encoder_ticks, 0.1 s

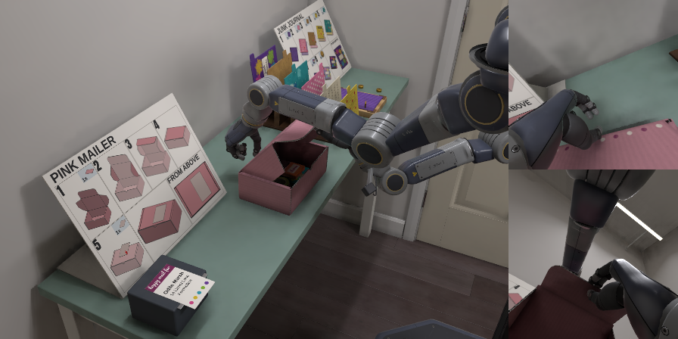R joints 13 -2 -53 73 -154 -67 143, 472 3 209, 99 9 5, -5 0 100, 0, tips 15 45 123, 24 58 126, 6 57 126, -10 43 56, -22 41 51. L joints -25 54 23 40 -16 -66 24, 653 10 76, -20 -25 -95, -96 -15 24, 22, tips 17 -32 122, 24 -69 125, 6 -69 125, -10 -40 66, -22 -39 59. Torso joints 642. Base. Camera 75 1045 815, 40 -73 -56, -88 -48 -1
2195,2022,1444,2874,302,1282,3679,0,15,45,123,24,58,126,6,57,126,-10,43,56,-22,41,51,1765,2659,2311,2505,1861,1299,2325,22,17,-32,122,24,-69,125,6,-69,125,-10,-40,66,-22,-39,59,642,0,0,2048

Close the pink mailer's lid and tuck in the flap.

2195,2061,1449,2798,266,1226,3751,0,14,52,120,22,49,122,5,43,118,-11,44,55,-21,41,52,1762,2652,2311,2511,1862,1296,2325,39,13,-14,124,24,-69,125,6,-69,125,-10,-41,65,-21,-39,59,641,0,0,2048
